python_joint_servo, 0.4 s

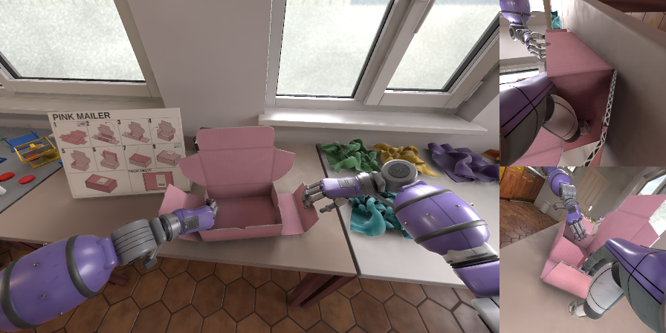R joints 49 44 -17 86 105 -81 -76, 467 -205 857, 3 39 -92, 9 92 39, 44, tips 15 17 124, 21 77 126, 4 76 125, -13 77 122. L joints 42 60 -50 122 20 -21 -37, 474 137 836, 83 1 -55, -1 100 0, 0, tips 14 -38 123, 20 -50 125, 3 -49 125, -12 -49 121. Torso joints 420. Base. Head 0 43. Camera 173 0 1307, 73 0 -68, 0 -100 0
right.servo_j([0.856, 0.767, -0.296, 1.502, 1.827, -1.421, -1.325])
right.gripper.move(0.044)
right.move_thumb(0.015, 0.017, 0.124)
right.move_index(0.021, 0.077, 0.126)
right.move_middle(0.004, 0.076, 0.125)
right.move_ring(-0.013, 0.077, 0.122)
left.servo_j([0.730, 1.043, -0.871, 2.129, 0.342, -0.364, -0.641])
left.gripper.move(0.000)
left.move_thumb(0.014, -0.038, 0.123)
left.move_index(0.020, -0.050, 0.125)
left.move_middle(0.003, -0.049, 0.125)
left.move_ring(-0.012, -0.049, 0.121)
torso.move(0.420)
base.move(0.000, 0.000, 0.000)
head.move(0.002, 0.752)

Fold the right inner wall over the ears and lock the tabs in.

right.servo_j([0.827, 0.796, -0.157, 1.553, 1.999, -1.447, -1.273])
right.move_thumb(0.016, 0.017, 0.124)
left.servo_j([0.710, 1.035, -0.861, 2.108, 0.318, -0.338, -0.644])
left.move_thumb(0.018, -0.069, 0.108)
left.move_index(0.019, -0.030, 0.115)
left.move_middle(0.005, -0.038, 0.118)
left.move_ring(-0.012, -0.045, 0.119)
